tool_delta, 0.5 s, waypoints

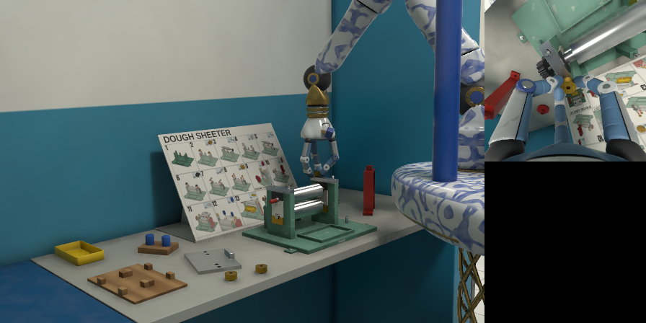R 198 258 1469, 0 100 0, -95 0 31, 15, tips 0 -12 144, 13 16 146, -13 -5 142. Base. Camera 407, 0 15 99, 100 3 0

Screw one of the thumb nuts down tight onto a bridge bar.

R500501500500500500485t500512493i475477481m527512488 B500500499
